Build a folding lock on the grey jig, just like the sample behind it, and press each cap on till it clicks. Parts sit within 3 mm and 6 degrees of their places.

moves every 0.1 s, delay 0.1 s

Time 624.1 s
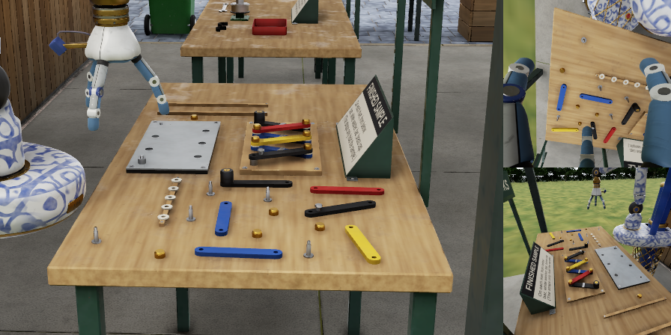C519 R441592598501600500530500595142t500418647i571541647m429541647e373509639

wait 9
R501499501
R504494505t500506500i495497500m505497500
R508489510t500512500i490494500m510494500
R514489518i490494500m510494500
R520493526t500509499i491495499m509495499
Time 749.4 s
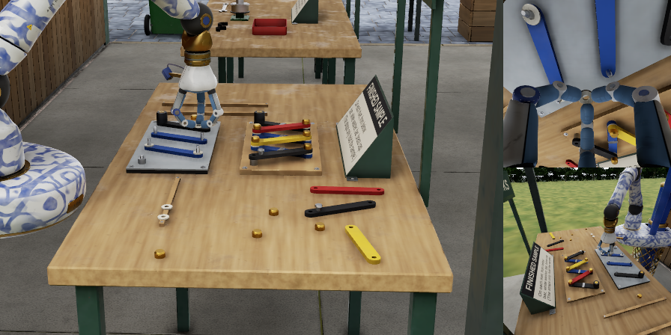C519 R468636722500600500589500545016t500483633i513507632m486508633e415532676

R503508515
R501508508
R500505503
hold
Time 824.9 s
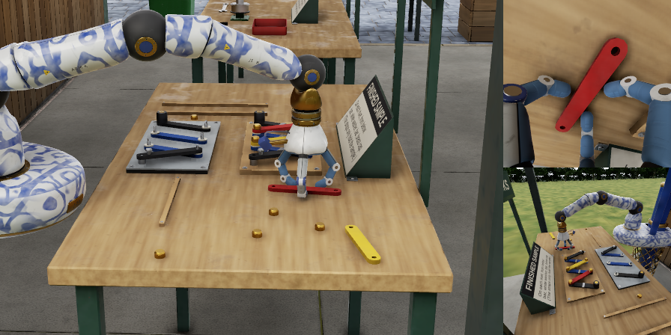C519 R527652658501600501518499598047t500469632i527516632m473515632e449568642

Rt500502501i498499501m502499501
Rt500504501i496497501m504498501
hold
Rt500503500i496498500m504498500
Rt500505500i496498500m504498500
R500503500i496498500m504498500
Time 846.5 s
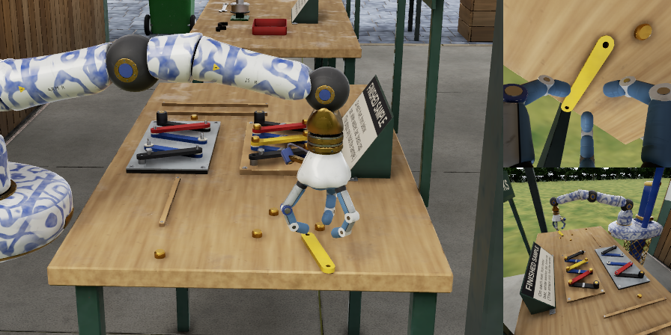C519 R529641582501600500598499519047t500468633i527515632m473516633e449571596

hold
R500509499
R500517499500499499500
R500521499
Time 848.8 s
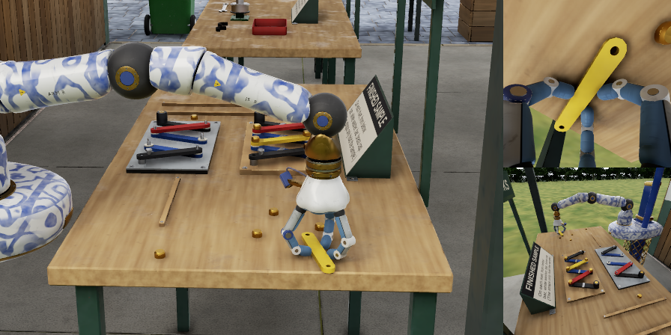C519 R530652582502600500598498520031t500473632i520512632m482511632e450575595

Rt500502500i497498499m501499499
Rt500505499i494496498m503498498
Rt500506498i491495496m505497496
Ri494496497m505496497
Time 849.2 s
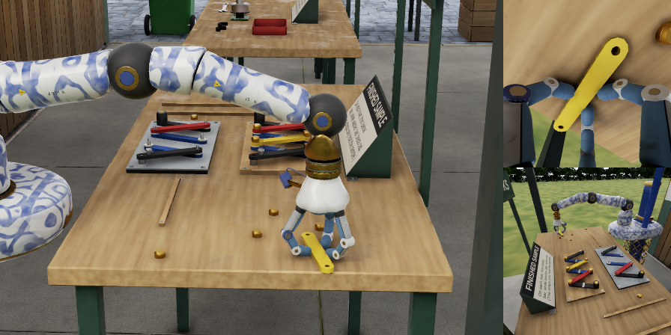C519 R529652582502600500598498520028t500475631i518511631m484510631e450575595

Rt500506499m505495497
Ri498496499
Ri497497498
hold
hold
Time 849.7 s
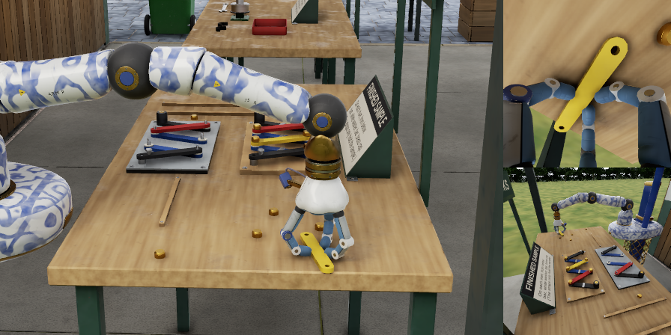C519 R529652582502600500598499520024t500475631i515510630m486510631e450575595

R501505500t500509497i493494496m508493495
R501507500t500511495i490492493m511491491
R501509500
R501510501t500513496i492491494m509490493
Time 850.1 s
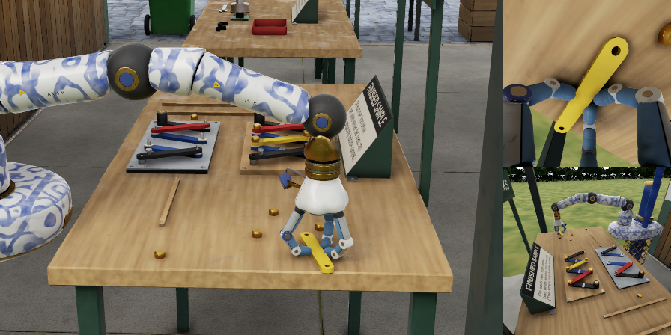C519 R529652582501600500598499520020t500476630i511511629m490511630e450575595

Rt500512497i495490495m506489494
R502508501i495491495m506490494
R502505500
R502501500
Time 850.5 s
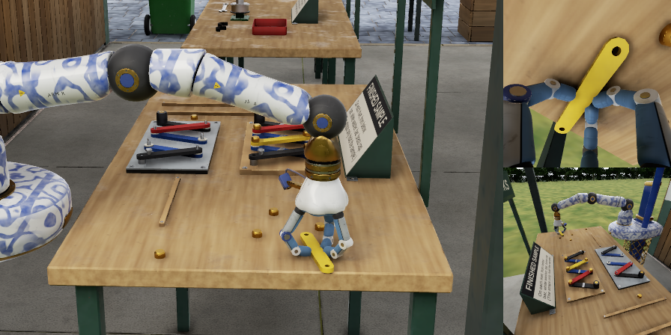C519 R529653582501600500598499520018t500476630i509511629m493511629e450576596

R502496500
R501492501
R501487500t500512494
R499483502500499500500
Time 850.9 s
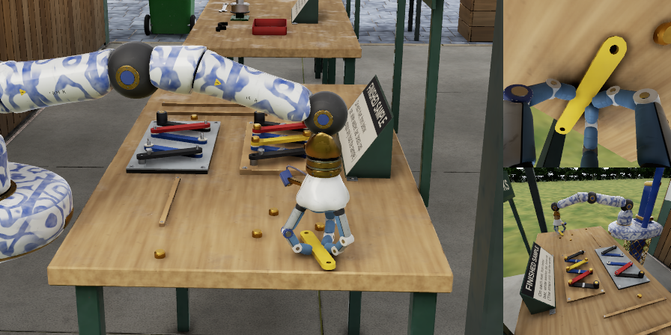C519 R529650582502600500598499521018t500476632i509511629m493511629e450574596

R495481510500496500500
R490480520500493500500
R484481532500491500500
R480484540500489500500
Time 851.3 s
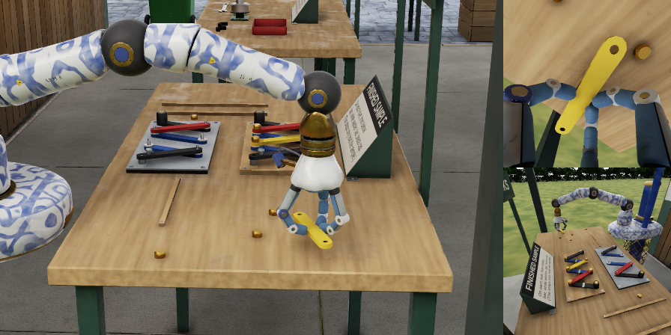C519 R526643588502600500596498528018t500476632i509511629m493511629e447565597

R477487545500486500500
R476489547500485501500
R476491549501484501500
R476492549501484501500
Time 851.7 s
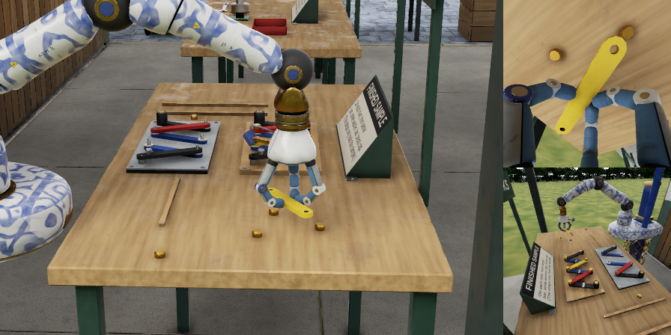C519 R516638607502600500588498547018t500476632i509511629m493511629e440548605

R476493548500483501500
R476494549500483501500
R476494549500483501500
R476495548500482501500
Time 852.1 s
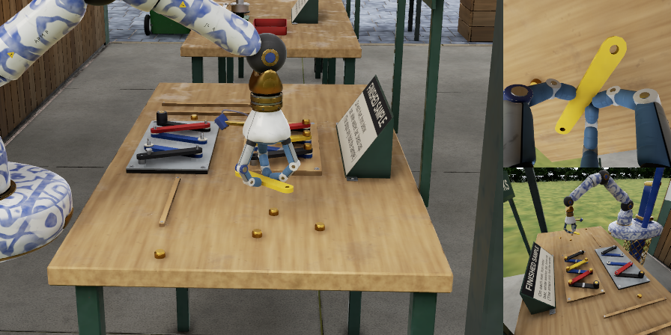C519 R503635631502600500571499570018t500476632i509511629m493511629e431536614

R476496548500481501500t500513493i495492495m505490494
R476496549501482500500
R477496549501482500500
R476497549500481501500
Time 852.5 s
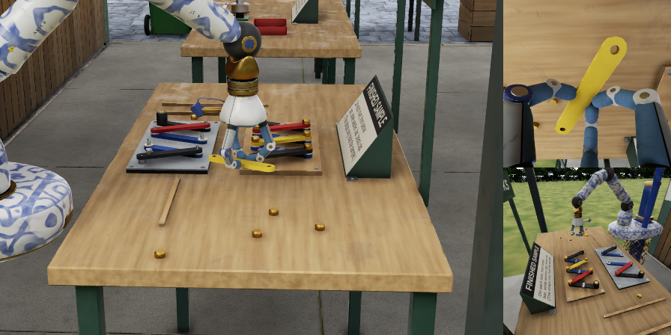C519 R492633652502600501549499587018t500477631i509511629m493511629e426532621

R476497549500481501500
R476498549500482500500
R476498549500482500500
R477499549501482500500
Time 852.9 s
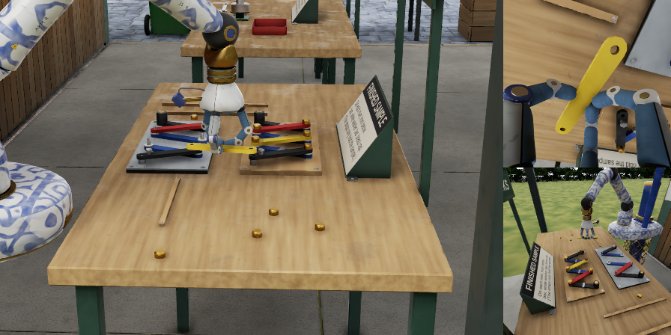C519 R482633670502600500527499596018t500477631i509511629m493511629e424531627

R477499549501482501500
R476500549500483501500
R476500549500483500500
R476501549501484500500
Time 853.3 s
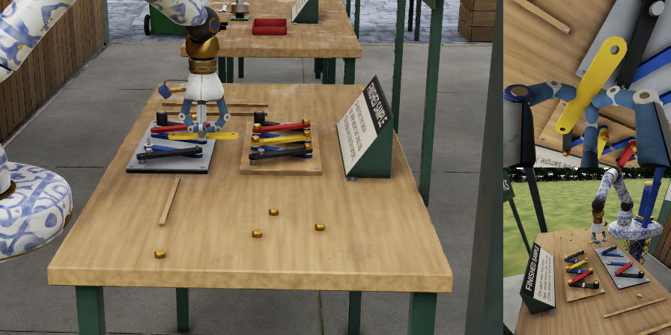C519 R471633691501600500500500600018t500477631i509511629m493511629e423532636

R476502547501485500500
R477503546500485500500
R479503542500487500500
R482504538501490500500
